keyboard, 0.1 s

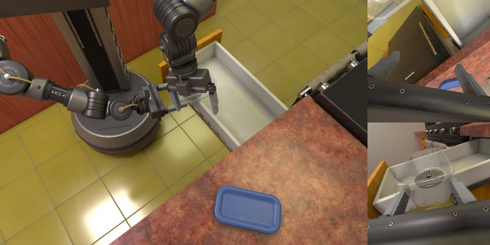R -20 768 486, 92 14 37, 37 0 -93, 77. L 32 666 376, 24 89 -38, 89 -36 -29, 110. Camera 1594, -1 90 44, 100 1 0

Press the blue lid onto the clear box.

R> x8 L> d1 r3 s15 k2 q4
